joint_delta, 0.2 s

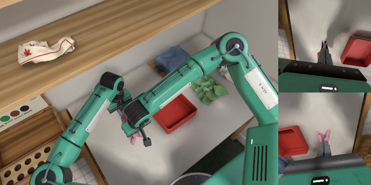R joints 124 -3 -104 97 113 -72 91, 460 150 170, 17 1 -99, -4 100 0, 2. L joints 101 36 -87 98 105 -100 -114, 569 158 170, -9 0 -100, 5 -100 0, 3. Torso joints 474. Base. Camera 134 279 938, 52 -26 -81, -53 -84 -7

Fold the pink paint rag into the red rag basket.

R508516494520502508500498 L499486501498501502512498 B500500500
